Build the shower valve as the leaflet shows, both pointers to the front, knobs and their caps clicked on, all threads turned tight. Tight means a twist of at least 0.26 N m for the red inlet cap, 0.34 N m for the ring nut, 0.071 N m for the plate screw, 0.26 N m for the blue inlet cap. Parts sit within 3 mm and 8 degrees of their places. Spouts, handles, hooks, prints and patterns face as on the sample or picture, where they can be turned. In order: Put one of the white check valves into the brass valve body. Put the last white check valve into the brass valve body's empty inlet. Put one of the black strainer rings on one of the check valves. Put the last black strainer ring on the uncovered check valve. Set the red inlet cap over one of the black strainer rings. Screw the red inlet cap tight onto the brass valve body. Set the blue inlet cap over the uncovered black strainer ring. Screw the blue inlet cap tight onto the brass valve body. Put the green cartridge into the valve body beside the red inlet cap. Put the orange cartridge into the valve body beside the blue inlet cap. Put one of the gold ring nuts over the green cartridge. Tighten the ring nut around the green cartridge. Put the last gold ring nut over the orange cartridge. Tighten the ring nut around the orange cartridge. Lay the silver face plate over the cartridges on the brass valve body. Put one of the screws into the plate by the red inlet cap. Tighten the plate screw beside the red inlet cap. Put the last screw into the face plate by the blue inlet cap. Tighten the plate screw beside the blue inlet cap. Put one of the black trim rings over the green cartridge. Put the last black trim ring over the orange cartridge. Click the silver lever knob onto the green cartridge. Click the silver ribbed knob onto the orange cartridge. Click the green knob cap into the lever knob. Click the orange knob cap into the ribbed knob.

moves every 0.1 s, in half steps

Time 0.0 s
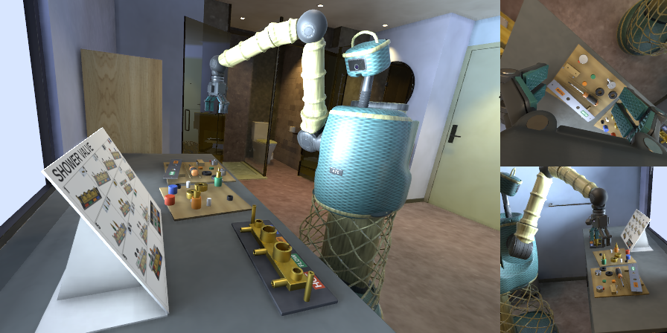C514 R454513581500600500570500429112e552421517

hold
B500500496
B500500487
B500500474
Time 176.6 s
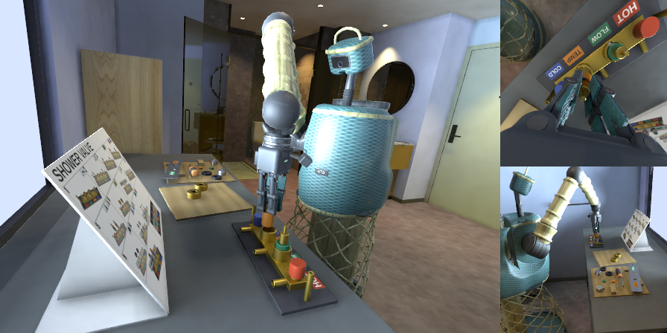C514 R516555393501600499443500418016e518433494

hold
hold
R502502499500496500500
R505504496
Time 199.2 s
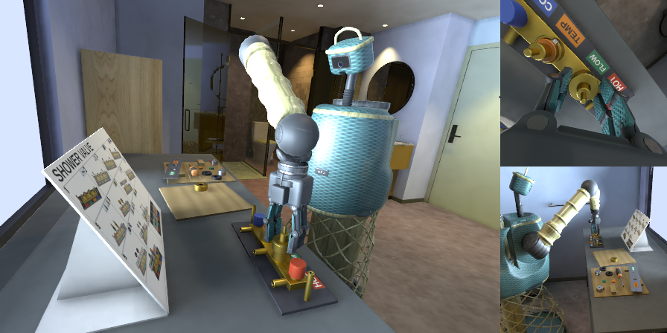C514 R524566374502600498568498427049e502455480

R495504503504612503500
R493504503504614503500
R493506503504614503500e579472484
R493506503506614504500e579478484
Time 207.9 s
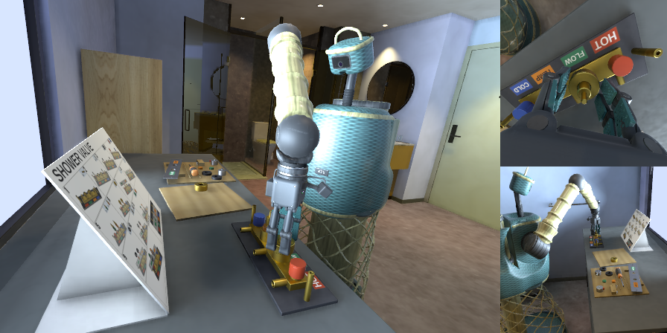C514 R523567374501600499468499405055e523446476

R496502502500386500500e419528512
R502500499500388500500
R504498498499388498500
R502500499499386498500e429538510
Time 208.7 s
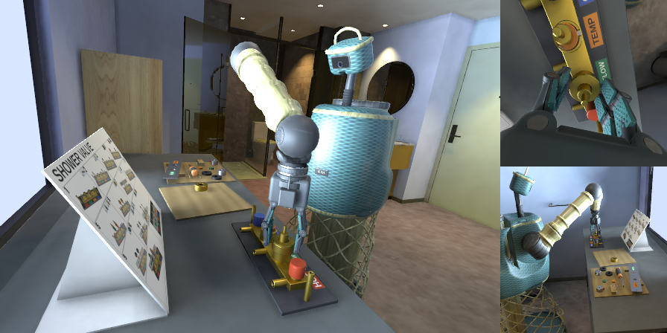C514 R523567374500600499596499473055e494462480

R500500500499386498500
R502500499500390500500e457544503
R502498499500392500500
R502500499499392498500e463542502
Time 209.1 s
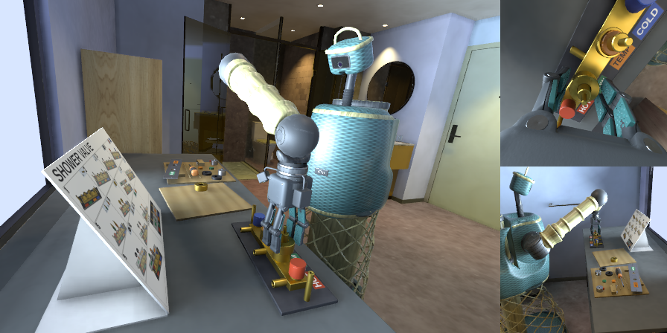C514 R523567374501600500578500563055e484471481

R502500499499392498500
R503500501500394500500e471540501
R502498499498394501500
R500500500499394498500e476538501
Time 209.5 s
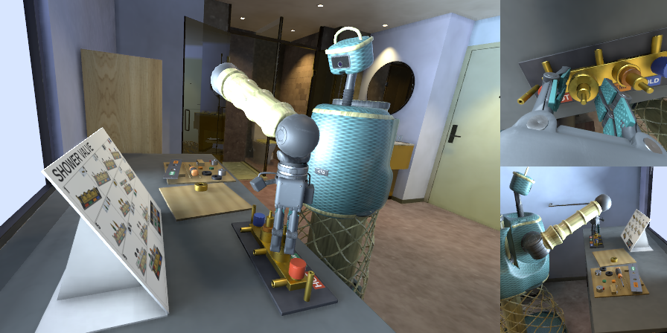C514 R523567374501600499507501600055e477480481

R500500500499394498500
R500502500500396500500e480536501
R503498501500398500500
R502500499500398500500e486532498
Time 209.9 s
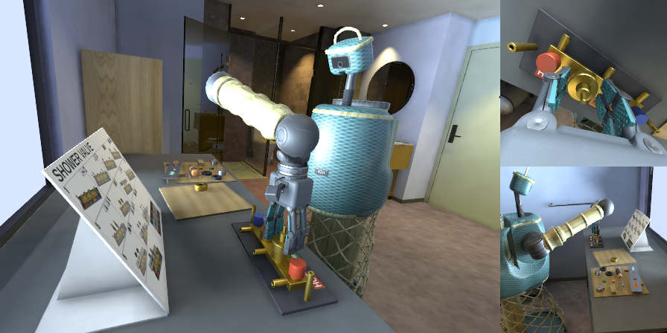C514 R523567374501600500434501575055e473487481

R502500499498398501500
R500500500499408498500e487528500
R500498500499446498500
R500502500500482500500
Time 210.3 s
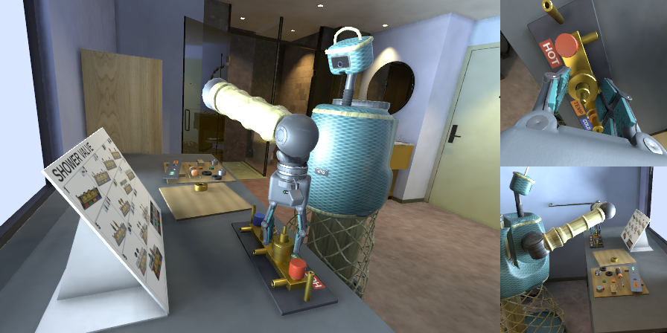C514 R523567374501600500405501531055e471493481

hold
hold
R500498500500544500488e504490500
R500500500500588500500
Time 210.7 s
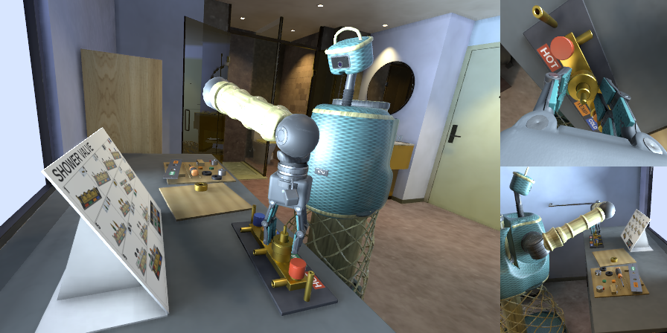C514 R523567374501600500414501551050e471492480

R500500500500604500500e512470503
R498500501501606502500e513472500
R498500501501604502500
R498500501503604501500e520466499
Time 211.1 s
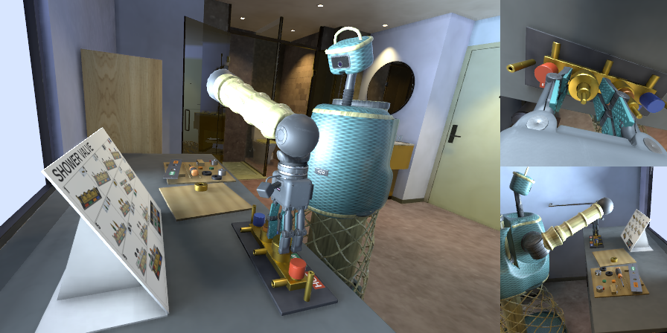C514 R523567374501600499476501597050e474485481

R498500501503604501490
R498502501503604501500e523466498
R498502501503604501500
R498502501503608501500e530462497
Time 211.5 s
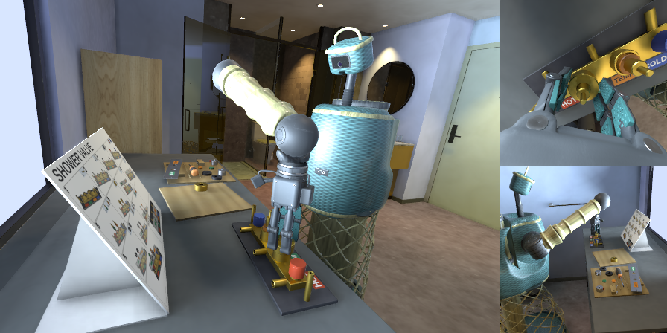C514 R523567374501600498553501585050e479477481

R498502501504610500500
R498502501504610500500e535462494
R497502499504610500500
R496502500504610500500e539462494
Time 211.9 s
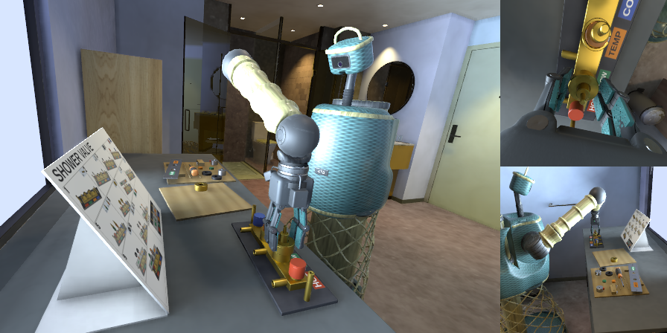C514 R523567374501600499599500517050e486468481

R496504500502610499500
R496504500502608499500e545462496
R496504500503608501500
R494504501503610501500e553462494
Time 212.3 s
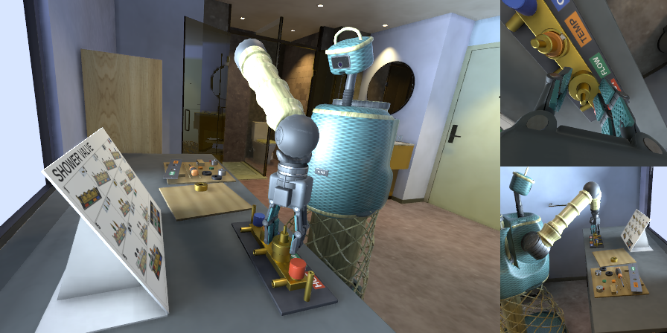C514 R524567374502600499579498439050e497459480

R494504501501610502500
R494504501502610504500e565464491
R492504502502598504500
R492504502504582503500
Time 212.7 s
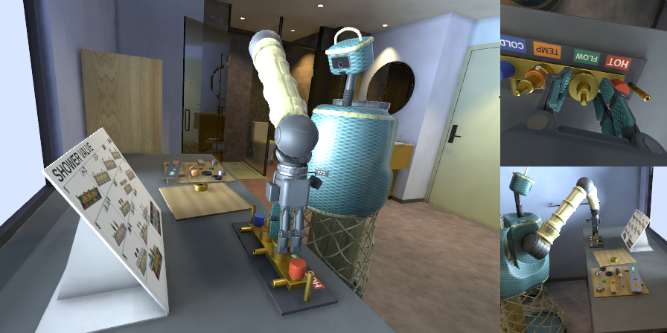C514 R524567374502600498514497401050e508452479

R492504502504570503500e550480489
R492504502504566505500e548484488
R490504503506566504500e549486487
R490504503505566502500e551488486
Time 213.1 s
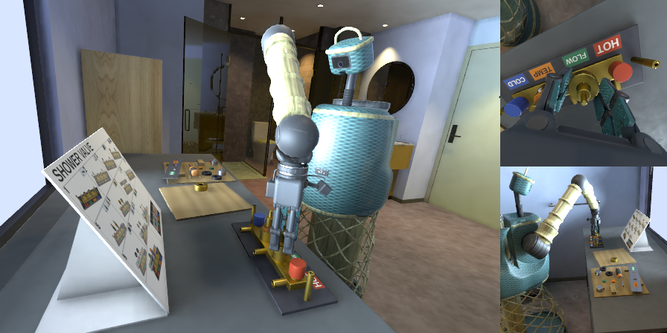C514 R524567373502600497469498405050e518447477

R490504503505566502500e549492487
R490506503505568502500e549494487
R490504503505550502500e537498489
R491504504505522502500
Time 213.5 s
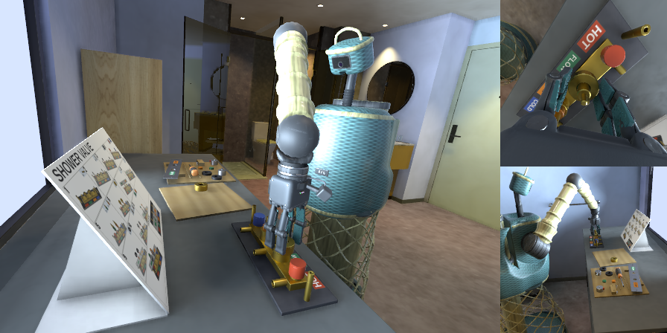C514 R524567373501600498429499429050e528445476

hold
hold
R498500501500500500500
hold
hold
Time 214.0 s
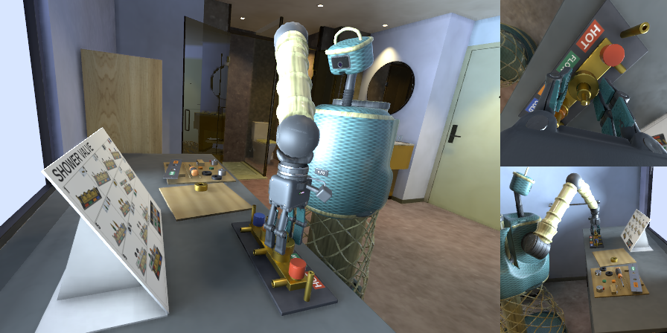C514 R524567373501600498428499430050e529445476

hold
R500500500500500500500
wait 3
R495502503503454501510
R491504504503410501505e436520506
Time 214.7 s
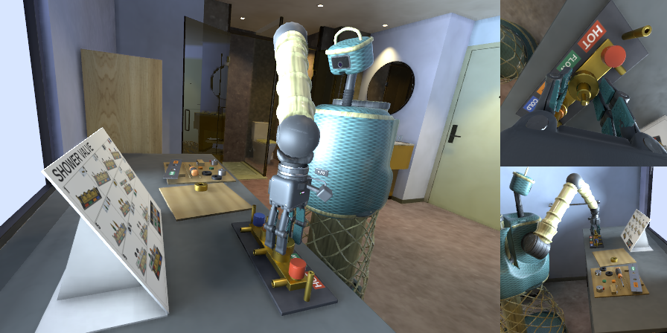C514 R524567374501600498438499421053e526446476

R493504503502396499500e425524510
R498500501500396500500e427526511
R504498498500398500500
R504500498500398500500e435530509
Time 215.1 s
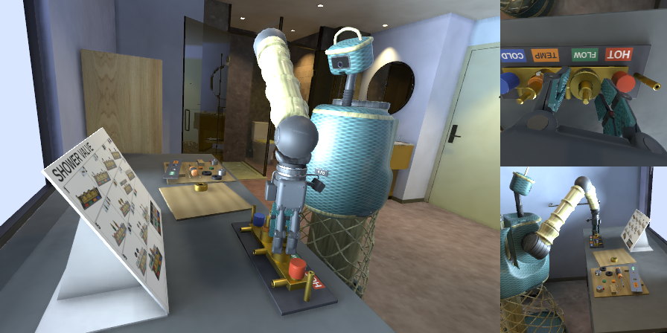C514 R523567374500600499513499401055e511451478

R502500499499398498500
R500500500499406498500
R500500500500440500500
R501500502
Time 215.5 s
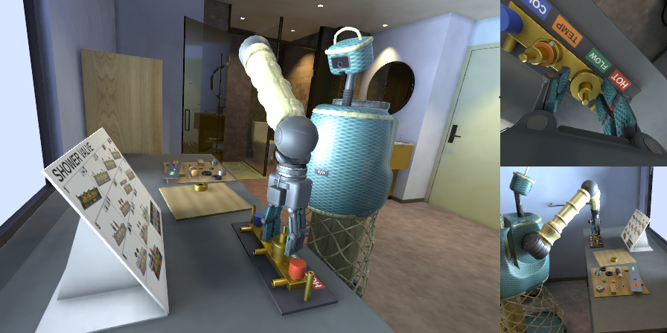C514 R523567374500600499570499429055e500457479

hold
hold
R501500502500530500488e509494500
R501500502500558500500
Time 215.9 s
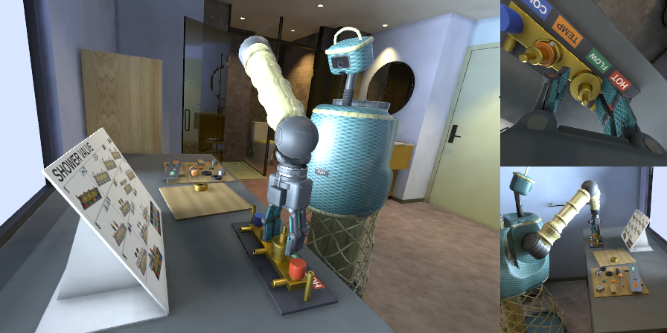C514 R523567374501600499564499423055e501456479

R498500501500568500500
R495500503503570501500e541478493
R493500503503572501500
R493500503502572504492e546478493
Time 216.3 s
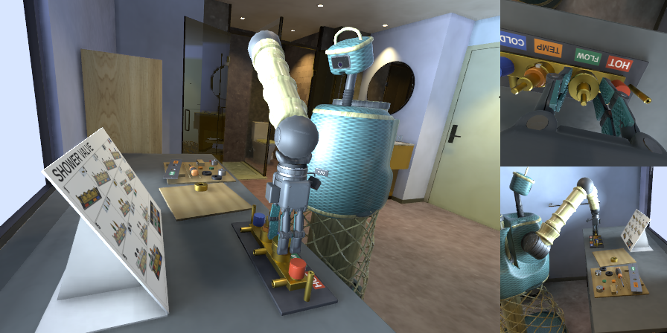C514 R524567374502600499525498403049e509452478

R493500503502570504500
R493500503504570503500
R493502503504570503500
R491502504504572503500e550486489
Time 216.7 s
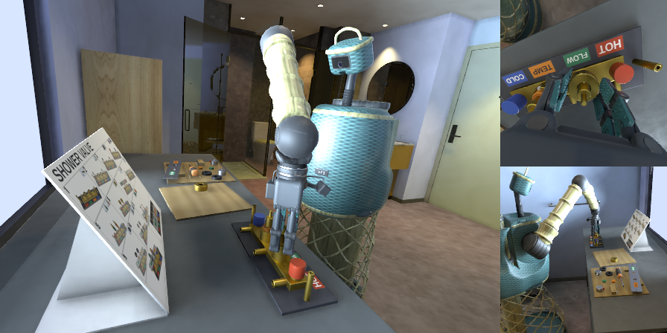C514 R524567374501600498474498404049e519447477

R491502504504572503500e548490490
R491502504504572503500e552490488
R492502502504570503500
R490500503504566503500
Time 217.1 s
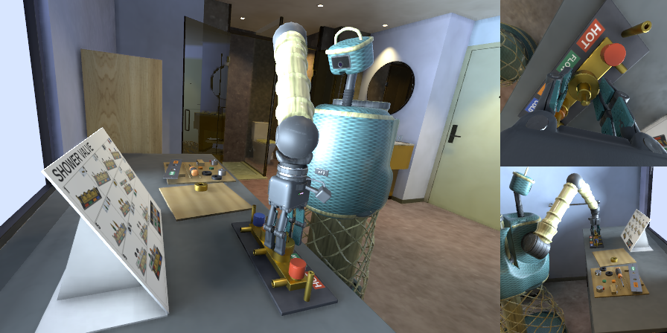C514 R524567374501600498424500434049e529445475

R490500503504542503500
R490500503503516501500
hold
hold
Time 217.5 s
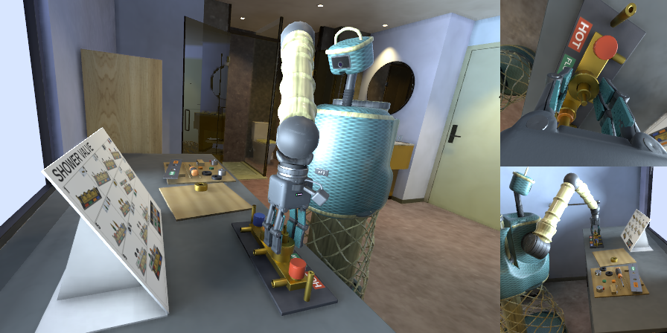C514 R524567374501600499414500449049e534444474

R498500501500500500500
hold
hold
hold
R500500500500500500500
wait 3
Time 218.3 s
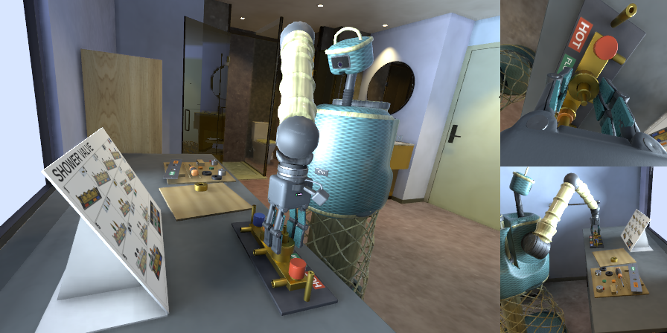C514 R524567374501600499414500449049e534444474

R496500502503454501510
R492500502501406502506e432514511
R492500502499388498500e416518514
R496500502499388498500e419522512
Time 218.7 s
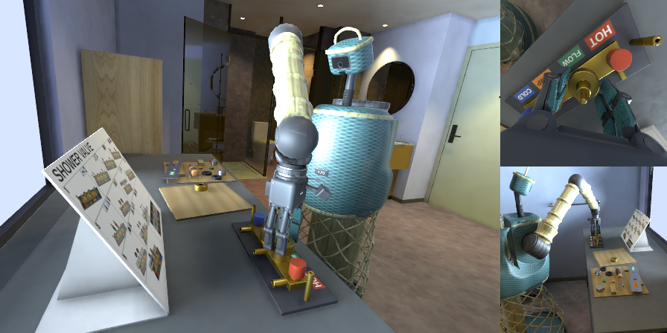C514 R523567374501600499456500410055e522447476

R502500499500386500500
R504500498500386500500e426532512
R502498499499388498500
R500500500499386498500
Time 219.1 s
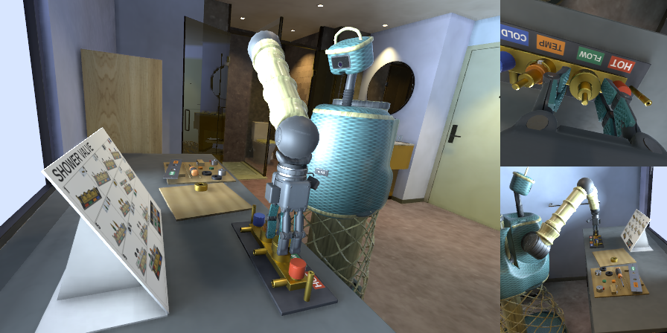C514 R523567374500600499540499408055e506453479

R503500501499386498500e435540509
R504500503500386500500
R500498500500386500500e443544506
R502498499500388500500
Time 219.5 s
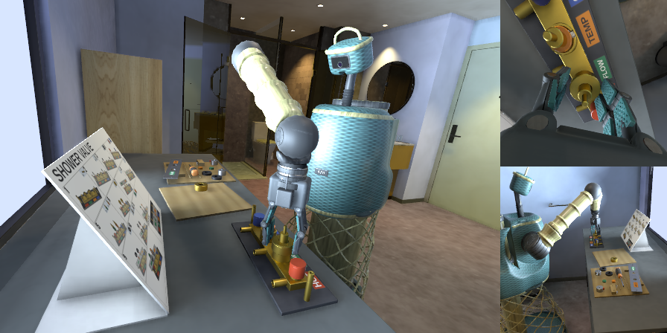C514 R523567374500600499596499472055e493462480

R500500500499390498500e451546504
R503500501499390498500
R502500499499390498500e461544503
R502500499500394500500
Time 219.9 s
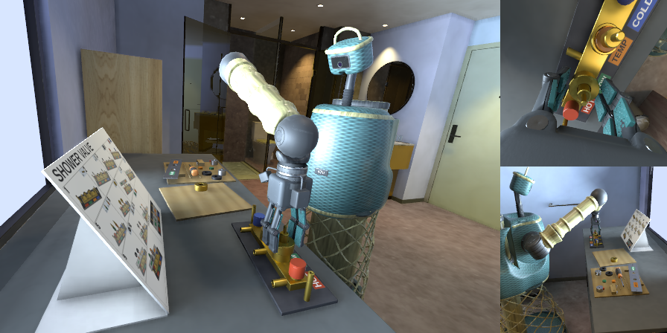C514 R523567374501600499585500553055e483472481

R500500500500430500500e478528500
R502500499500474500500
hold
R502500499500500500500
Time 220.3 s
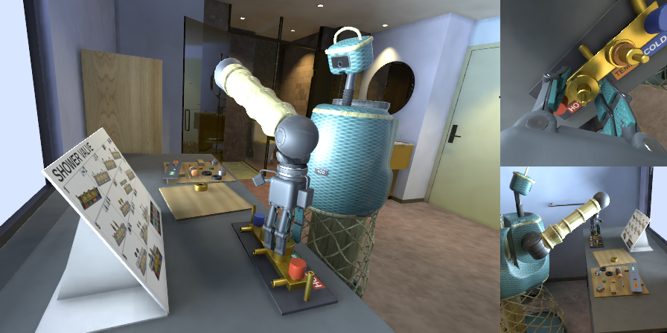C514 R523568374501600500564500577055e481476481

R500498500
R501498502500504500488
R501500502500538500500
R500500500500580500500e522470500
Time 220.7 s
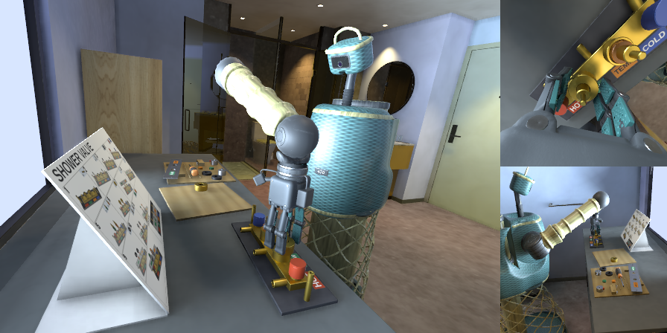C514 R523567374501600499573499569050e482474481

R499500498501604502500
R497500499501608502500e539460497
R497500499501610502500
R497502499501610502490e545458496
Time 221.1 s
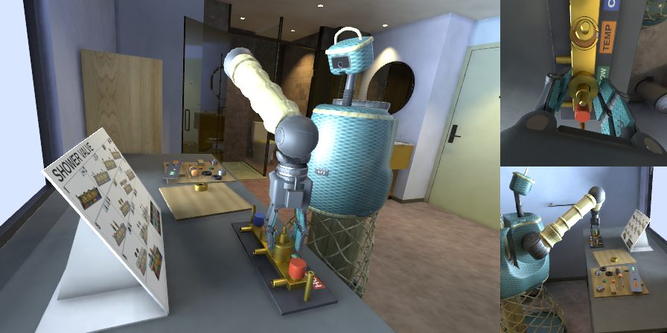C514 R523567374502600499600499507050e489465480

R495502498501610502500
R495502498502608504500e555458494
R493502499502610504500
R491502500502612504500e565460491
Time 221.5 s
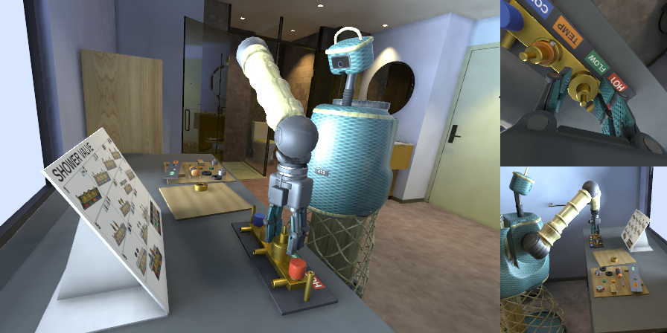C514 R524567374502600499565497424050e500457479

R492502502503610505500e566464490
R490502503504610505500e572466488
R490502503504610505500e577468485
R488502503506610504500e581474483
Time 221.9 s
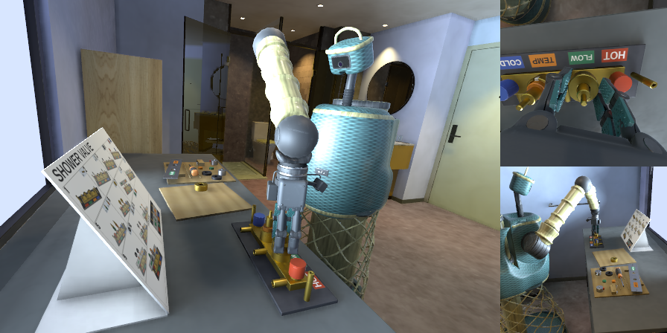C514 R524567373502600497487497401050e514449478

R488502503506610504500e583478482
R487502504506606504500e580484481
R487502506505574502500
R498500501500500500500
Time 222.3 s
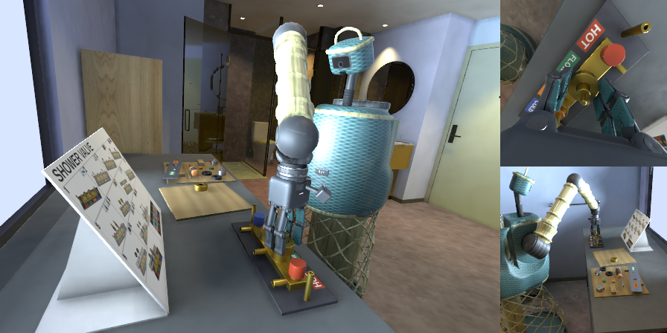C514 R524567374502600498426500432050e528445476

hold
hold
R499500498
hold
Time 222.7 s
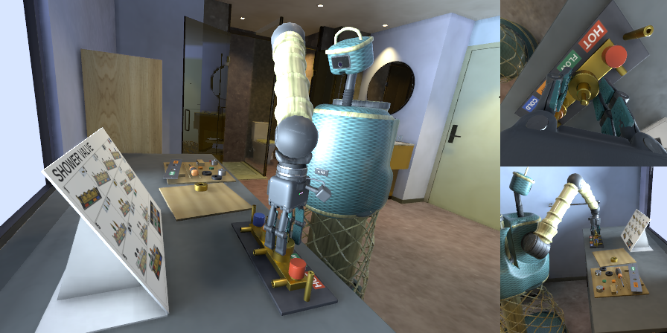C514 R524567374502600498432500426049e526445476

hold
R497500499501504502500
R494500501502512504500
R492500502502514504500
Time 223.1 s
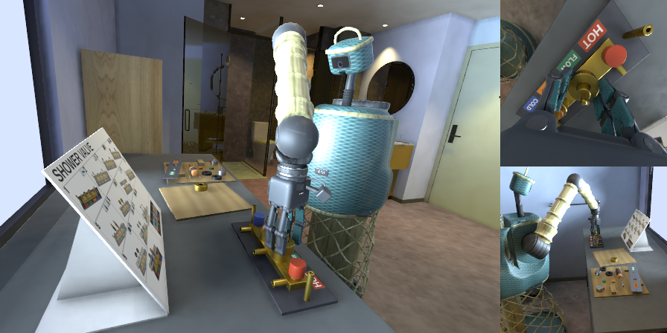C514 R524567374501600498431500428049e528445475

R490500503501510502500
hold
hold
R498500501500500500500
hold
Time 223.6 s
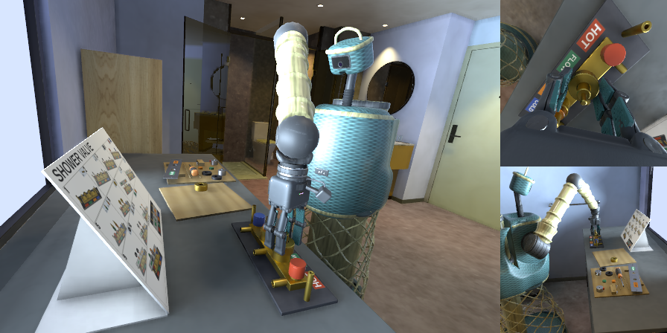C514 R524567374501600499429500430049e528445475

R498500501
hold
R500500500
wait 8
R500500500500500500510
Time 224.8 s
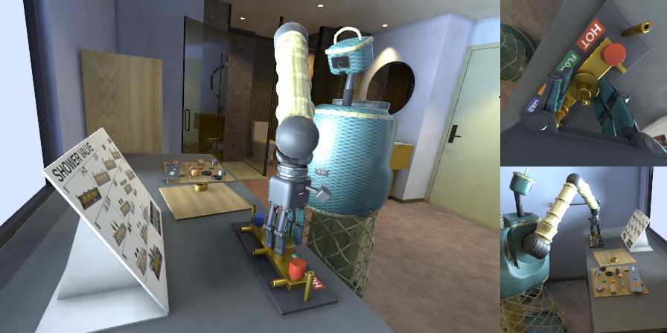C514 R524567374501600498429500430049e529445475

R500500500500500500506
hold
hold
hold
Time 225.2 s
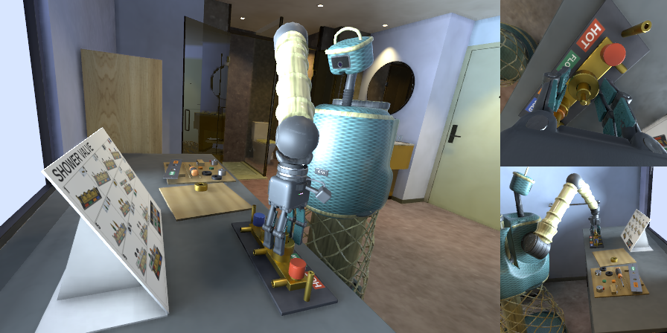C514 R524567373501600499429500430055e529445475

hold
R496482502501502502500
R491462504501500502500
R491440509500486500500
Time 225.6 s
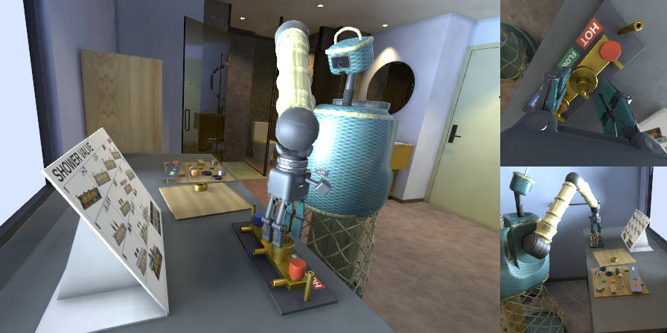C514 R523562374500600499429499429055e529443477

R488426517500468500500
R474418539500450500500e451462564
R461424566500438500500e426462582
R443454590502434499500e414468593
